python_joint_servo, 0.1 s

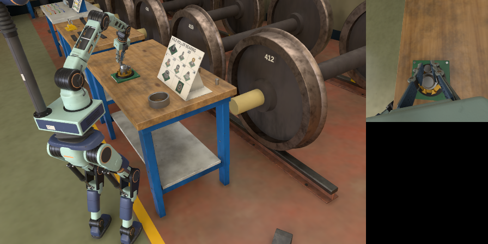R joints 9 51 19 70 16 47 108, 714 141 972, 23 44 -86, 89 -45 1, 23. Torso joints 373. Base. Camera -1047 -1024 1730, 77 32 -55, 33 -94 -9
arm.servo_j([0.157, 0.888, 0.326, 1.216, 0.283, 0.817, 1.891])
arm.gripper.move(0.023)
torso.move(0.373)
base.move(0.000, 0.000, 0.000)

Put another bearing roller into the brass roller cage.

arm.servo_j([0.157, 0.894, 0.327, 1.219, 0.284, 0.808, 1.886])
arm.gripper.move(0.000)
